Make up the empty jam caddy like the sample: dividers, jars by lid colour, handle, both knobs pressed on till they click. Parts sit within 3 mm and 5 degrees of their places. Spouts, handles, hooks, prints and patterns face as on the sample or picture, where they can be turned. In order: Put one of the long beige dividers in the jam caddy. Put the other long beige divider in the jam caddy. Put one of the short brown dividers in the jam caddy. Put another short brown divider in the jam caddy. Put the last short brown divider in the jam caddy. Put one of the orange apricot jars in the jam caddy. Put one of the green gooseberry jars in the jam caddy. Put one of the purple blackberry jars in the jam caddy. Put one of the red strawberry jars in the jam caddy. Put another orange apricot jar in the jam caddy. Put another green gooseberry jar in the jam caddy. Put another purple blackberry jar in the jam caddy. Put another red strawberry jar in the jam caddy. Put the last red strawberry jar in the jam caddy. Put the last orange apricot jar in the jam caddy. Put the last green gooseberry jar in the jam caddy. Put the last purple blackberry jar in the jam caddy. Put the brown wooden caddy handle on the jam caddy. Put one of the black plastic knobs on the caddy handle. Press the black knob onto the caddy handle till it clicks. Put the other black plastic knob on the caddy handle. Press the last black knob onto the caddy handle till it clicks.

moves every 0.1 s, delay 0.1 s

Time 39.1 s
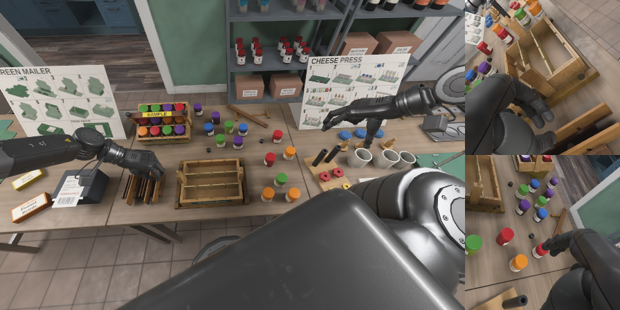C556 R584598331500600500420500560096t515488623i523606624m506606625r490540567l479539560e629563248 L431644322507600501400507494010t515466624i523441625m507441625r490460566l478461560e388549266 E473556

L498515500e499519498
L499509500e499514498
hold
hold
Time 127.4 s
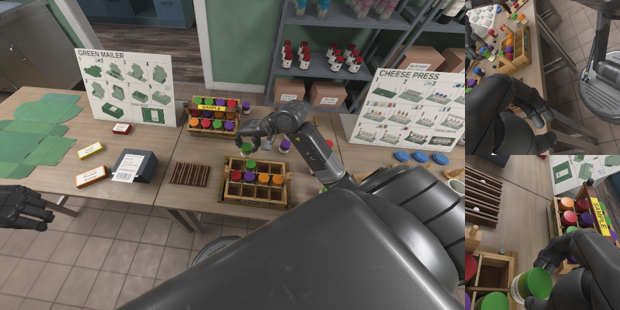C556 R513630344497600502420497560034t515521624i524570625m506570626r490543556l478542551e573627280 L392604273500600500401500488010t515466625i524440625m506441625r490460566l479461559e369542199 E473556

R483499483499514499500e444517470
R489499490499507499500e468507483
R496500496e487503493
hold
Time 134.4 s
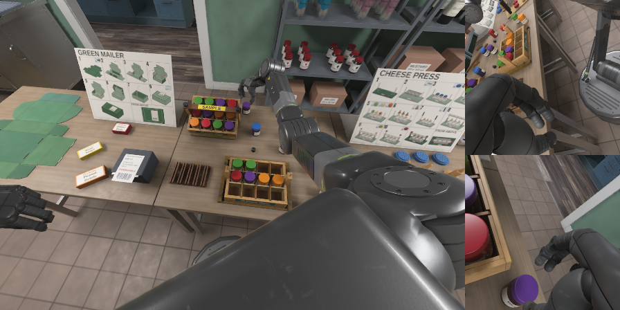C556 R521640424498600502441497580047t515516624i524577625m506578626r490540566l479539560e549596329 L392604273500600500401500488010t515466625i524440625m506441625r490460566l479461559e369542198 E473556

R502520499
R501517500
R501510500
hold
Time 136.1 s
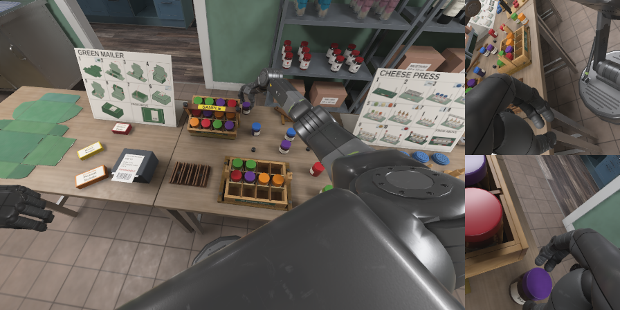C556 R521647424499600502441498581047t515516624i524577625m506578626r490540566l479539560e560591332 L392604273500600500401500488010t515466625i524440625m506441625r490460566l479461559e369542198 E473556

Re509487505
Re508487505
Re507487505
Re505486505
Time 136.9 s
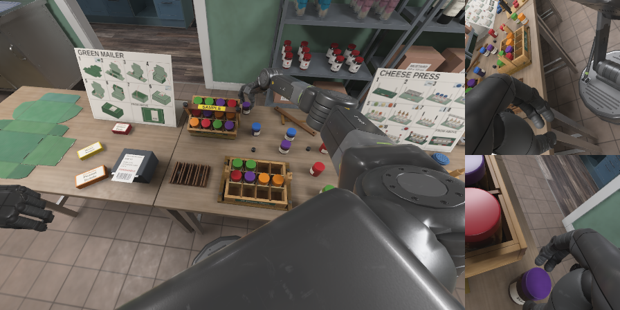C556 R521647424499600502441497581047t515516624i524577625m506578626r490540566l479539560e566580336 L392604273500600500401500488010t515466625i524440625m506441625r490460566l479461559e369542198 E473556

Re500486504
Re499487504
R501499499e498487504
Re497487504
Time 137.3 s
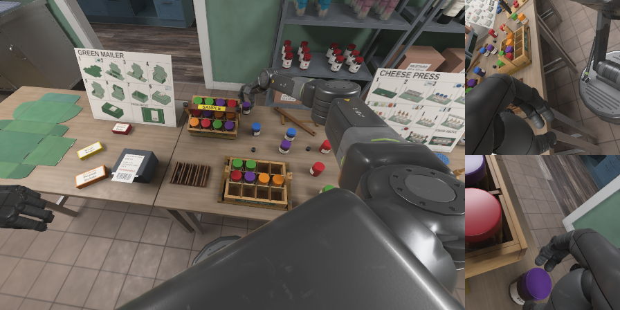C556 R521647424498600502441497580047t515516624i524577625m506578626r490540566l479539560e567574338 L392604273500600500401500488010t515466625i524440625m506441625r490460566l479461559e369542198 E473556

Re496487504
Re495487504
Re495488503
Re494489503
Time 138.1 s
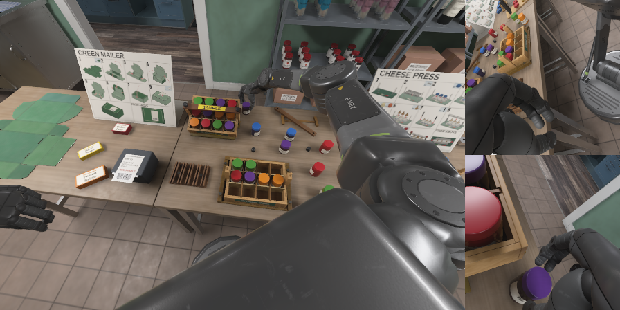C556 R521647424498600502441497581047t515516624i524577625m506578626r490540566l479539560e563565341 L392604273500600500401500488010t515466625i524440625m506441625r490460566l479461559e369542198 E473556

hold
Rt500501500i500499500m500498500
Rt500505500i500495500m500494500
hold
Rt500505500i500495500m500494500
Rt500504500i500495500m500494500
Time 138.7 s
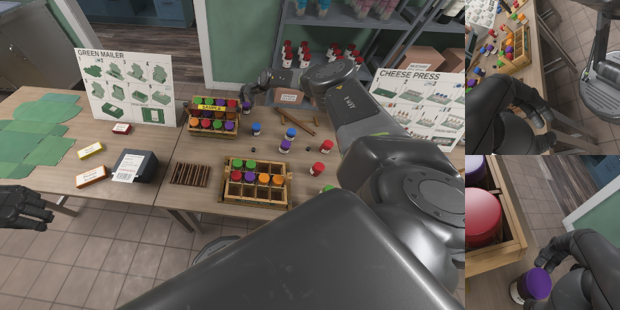C556 R521647424498600502441497580038t515519625i524573625m506572626r490540566l479539560e563565341 L392604273500600500401500488010t515466625i524440625m506441625r490460566l479461559e369542198 E473556

Rt500499500i499500500m500497500
Rt500506499i499498500m500498499l500500499
Rt500513498i499496499m500496498r500500498l500500498
Rt501518496i499493498m500493497r500500497l501500497
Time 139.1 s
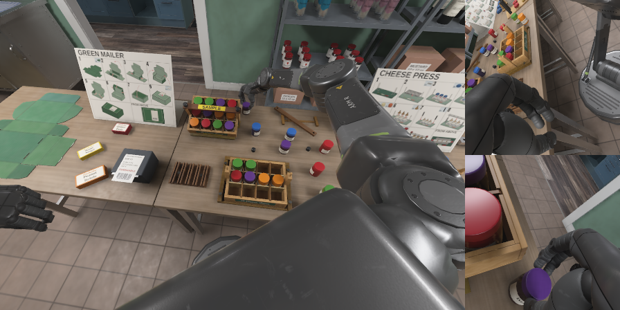C556 R521647424498600502441497580036t515520625i524572626m506570626r490540566l479539559e563565341 L392604273500600500401500488010t515466625i524440625m506441625r490460566l479461559e369542198 E473556

R501490499t501515497r500500497
R501479499t501516496i499491498m500491497r500500497l501500497
R501465499501500501500t501517496r500500497
R502458496503500502500i499490498m500490497r500500497l500500498
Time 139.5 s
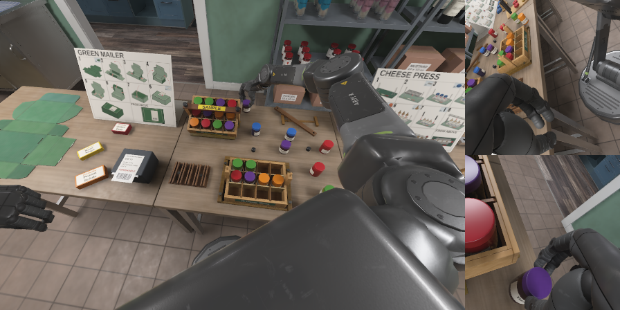C556 R521640424498600502441497580034t515522624i524571625m506570625r490540562l479539555e566559341 L392604273500600500401500488010t515466625i524440625m506441625r490460566l479461559e369542198 E473556

R506459489508501505500r500500497l500500498
R510467480515500510500l500500498
R511476473518499515500t501518496r500501498l500501498
R511483471517500515500e537481483
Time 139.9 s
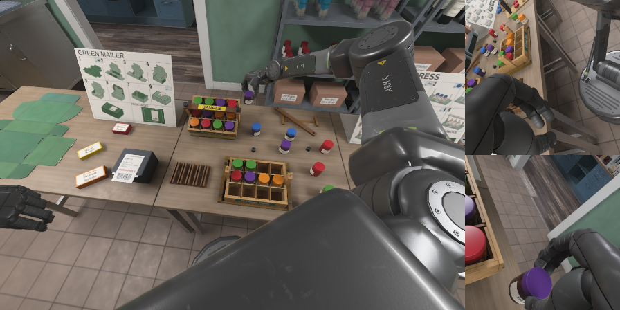C556 R523628420489598517442479579034t515521624i524571625m506570625r491539559l479539553e577547338 L392604273500600500401500488010t515466625i524440625m506441625r490460566l479461559e369542198 E473556

R511491472515503512500e534496483
R513495474515505511500m500491497r499501498l500501499e538511480
R513494470513508509500e536512479
R515494464508514505500e531504479
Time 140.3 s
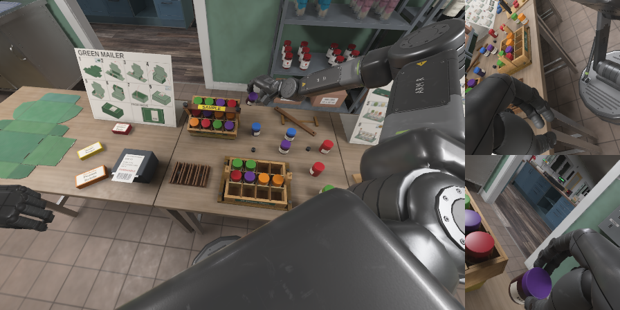C556 R528624408474587541453451574034t515521624i524570625m506570625r490541557l479541552e596545328 L392604273500600500401500488010t515466625i524440625m506441625r490460566l479461559e369542198 E473556

R515495459500520501500r500502499l500501499e522499483
R515497457494523497500e517499486
R512498457489525496500e510502491
R509498458485527496500e505504496
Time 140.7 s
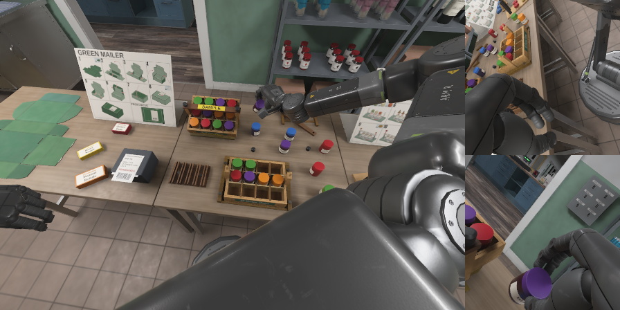C556 R534622394486589544475453585034t515521624i524570625m507570625r490542556l478542551e602545323 L392604273500600500401500488010t515466625i524440625m506441625r490460566l479461559e369543199 E473556

R507500458482528497500e500506501
R505499458480529499500e493508506
R503499458481529501500e490507509
R500499458483529502500
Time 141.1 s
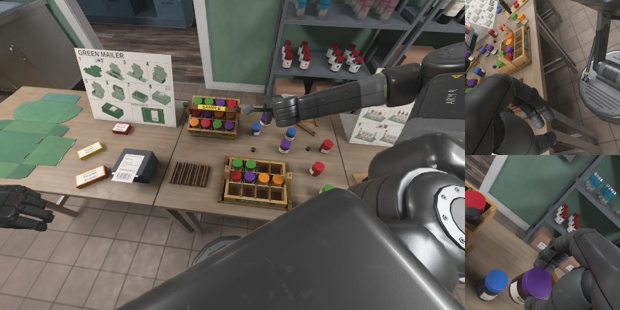C556 R537623375502597523511477597034t515521624i524570625m507570625r490543556l478542551e604547323 L392604273500600500401500488010t515466625i524440625m506441625r490460566l479461559e369542199 E473556

R498498458486529503500
R495498457490528504500
R493500457494527503500
R493501456497525502500
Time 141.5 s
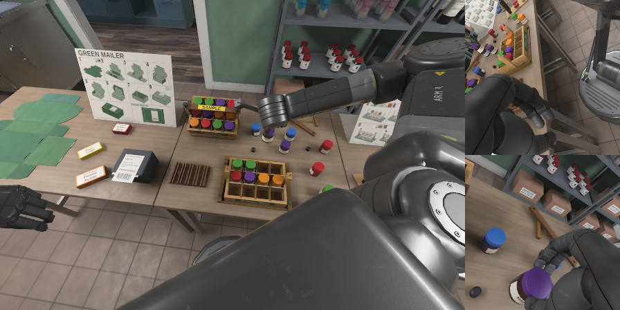C556 R536623354502600503553496585034t515521624i524570625m507570625r490543556l478542551e596548329 L392604273500600500401500488010t515466625i524440625m506441625r490460566l479461559e369542199 E473556

R493503457499522501500e473506517
R493507457501519501500e470507517
R494512466501513500500
R496516478500506500500
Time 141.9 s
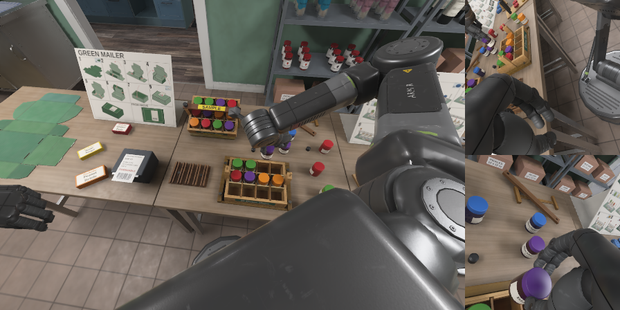C556 R534625339502600502571497570034t515521624i524570625m507570625r490543556l478542551e588550334 L392604273500600500401500488010t515466625i524440625m506441625r490460566l479461559e369542199 E473556

R497514489
hold
R500501500
hold
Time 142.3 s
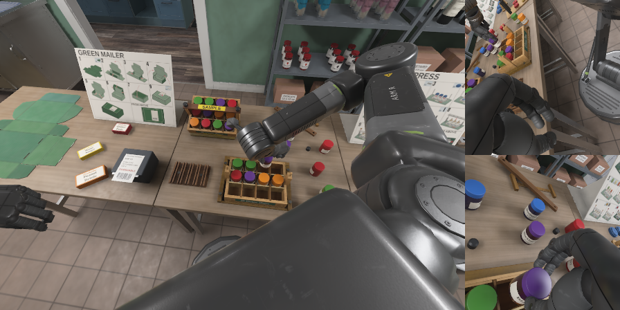C556 R533630334503600502573497568034t515521624i524570625m507570625r490543556l478542551e582554336 L392604273500600500401500488010t515466625i524440625m506441625r490460566l479461559e369542199 E473556

hold
hold
hold
R500500501
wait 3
R501505499500499501500
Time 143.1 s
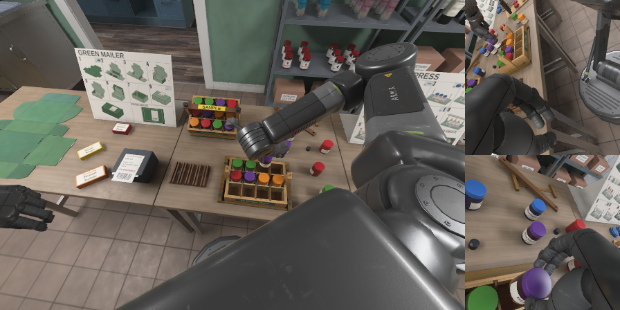C556 R533630335502600502573497568034t515521624i524570625m507570625r490543556l478542551e582554336 L392604273500600500401500488010t515466625i524440625m506441625r490460566l479461559e369542199 E473556

R501512499
R501520499500499500500
R501524500
R501524500
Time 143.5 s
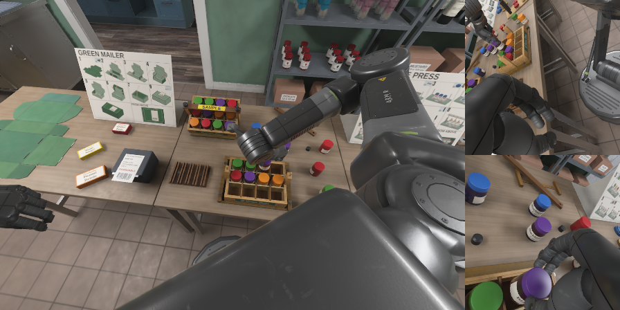C556 R533637335502600502573497569034t515521624i524570625m507570625r490543556l478542551e581558337 L392604273500600500401500488010t515466625i524440625m506441625r490460566l479461559e369542199 E473556

R500522500
R500517499e494507502
R501512499e495505501
R501505500e498500501
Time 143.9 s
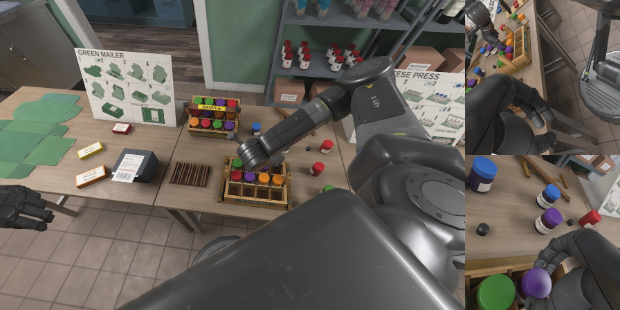C556 R533645335502600502573497569034t515521624i524570625m507570625r490543556l478542551e579562337 L392604273500600500401500488010t515466625i524440625m506441625r490460566l479461559e369542198 E473556

hold
R500499500
hold
hold
Rt501509499i500496500m500496499
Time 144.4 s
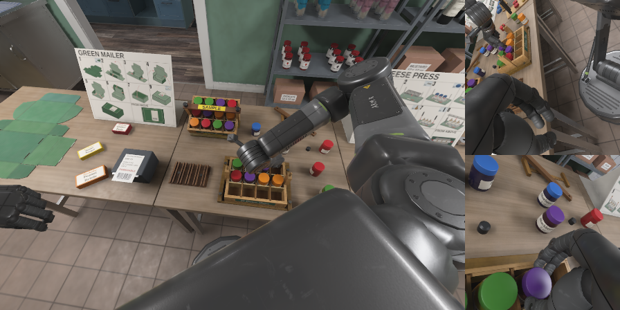C556 R533646335502600502573497569034t515521624i524570625m507570625r490543556l478542551e578562337 L392604273500600500401500488010t515466625i524440625m506441625r490460566l479461559e369542199 E473556

Rt501500500i500499500m500499500
Rt500499500i500501500m500501500
Rt500499500i500502500m500502500
Rt499499500i500502500m500503500
Rt500498500i500503500m500503500
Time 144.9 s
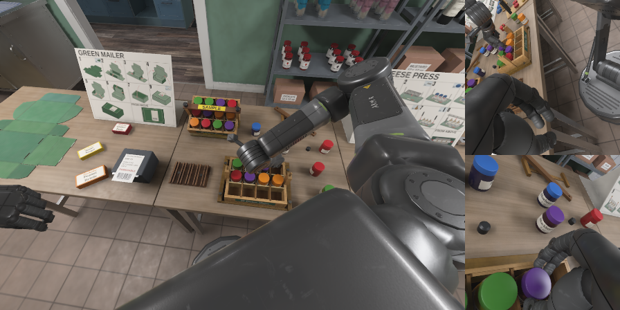C556 R533646335502600502573497569039t516519625i524573625m507572626r490543556l478542551e578562337 L392604273500600500401500488010t515466625i524440625m506441625r490460566l479461559e369542199 E473556

Rt499496500i500505500m500506500r500500503l500499503
Rt500497500i500504500r500499504
Rm500503500r500498507l501498506
hold
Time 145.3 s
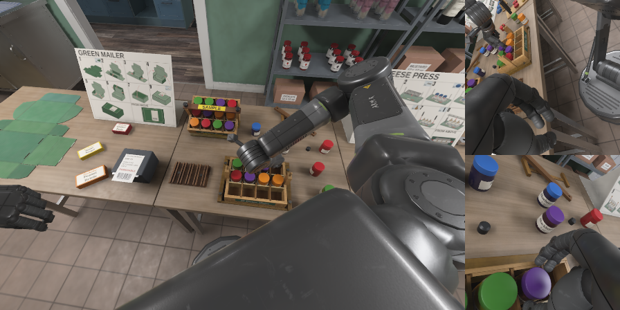C556 R533646335502600502573497569047t515516625i524577625m507578626r490541560l478540554e579562337 L392604273500600500401500488010t515466625i524440625m506441625r490460566l479461559e369542199 E473556

R502494500r500500504l500500503
R503483501500499500500r500500502l500500502
R515478506500496500500r500500502l500500502
R533484512500492500500t500501500
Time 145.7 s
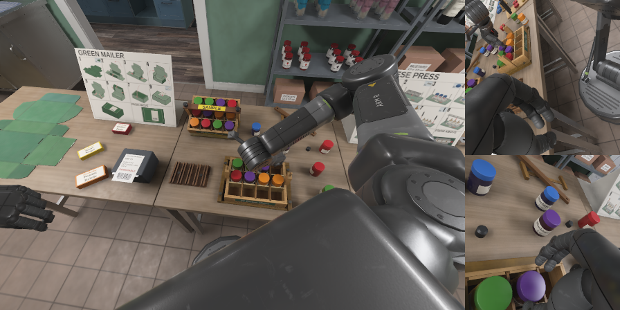C556 R534641335502600502572497570047t515515625i524577625m507578626r490541564l478540558e580560337 L392604273500600500401500488010t515466625i524440625m506441625r490460566l479461559e369542199 E473556

R548493518500486501500r500500502e571493457
R555497520500480501500e580496439
R557498521500476500500
R555499521500474500500
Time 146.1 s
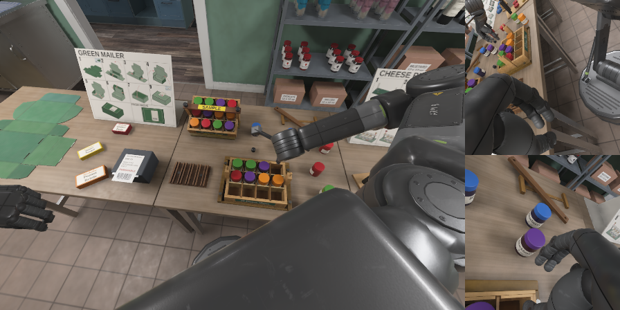C556 R553639342501600501555498584046t516516625i524577625m507578626r490541566l478539559e605556321 L392604273500600500401500488010t515466625i524440625m506441625r490460566l479461559e369543199 E473556

R554500522501473500500
R554500522501473500500e536496423
R554499522501473500500
R554499522500473500500
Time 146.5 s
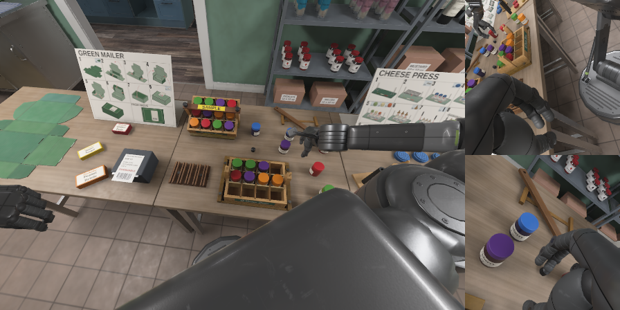C556 R575639351501600502520498598046t516516625i524577625m507578626r490541566l478540559e626553290 L392604273500600500401500488010t515466625i524440625m506441625r490460566l479461559e369542199 E473556

R551499521500475500500
R545499519501479501500
R538499516501482501500
R530499513501486500500
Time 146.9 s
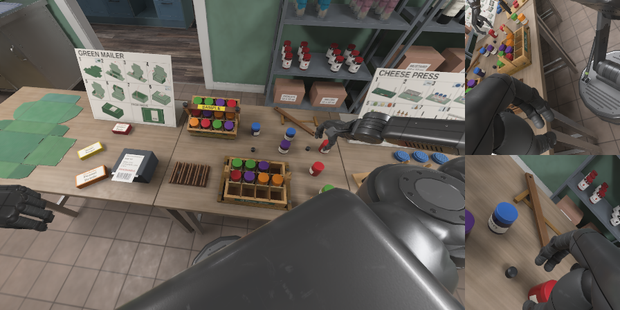C556 R595639359499600501488498599046t516516625i524577625m507578626r490541566l478540559e629548277 L392604273500600500401500488010t515466625i524440625m506441625r490460566l479461559e368542199 E473556

R521499510501490500500e495483514
R516499508500493500500e495487513
R510499506500496500500e497493508
Re498496505
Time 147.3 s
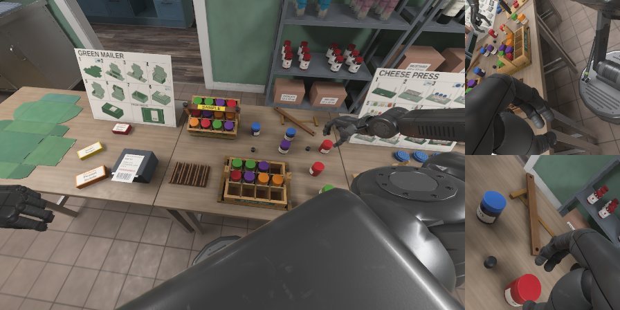C556 R604639362499600502474498597046t516516625i524577625m507578626r490541566l478540559e627540282 L392604273500600500401500488010t515466625i524440625m506441625r490460566l479461559e368542199 E473556

hold
hold
hold
hold
R499508500501499499500
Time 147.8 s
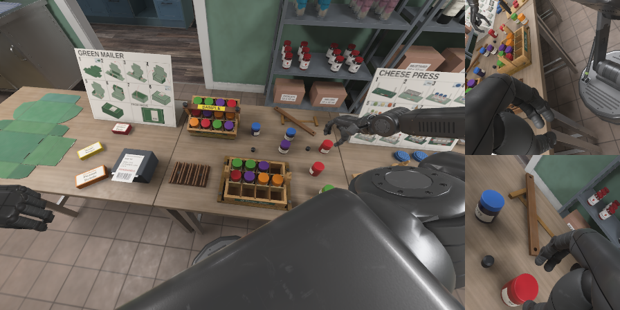C556 R604639363499600502474498596046t516516625i524577625m507578626r490541566l478540559e627539283 L392604273500600500401500488010t515466625i524440625m506441625r490460566l479461559e368542199 E473556

R499517501
R498521501
R499518501
R499510500
